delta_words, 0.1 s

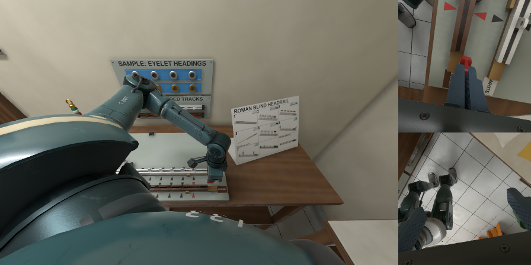R 405 123 -112, 0 100 0, 77 -1 -64, 110. L 50 515 276, -6 100 1, -1 -1 100, 3. Base. Head 40 43. Camera 614, 0 68 73, 100 0 0

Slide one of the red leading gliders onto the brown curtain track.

R right 0 L right 11 down 25 near 14 tipnear 1 close 3 B500500500 E500500
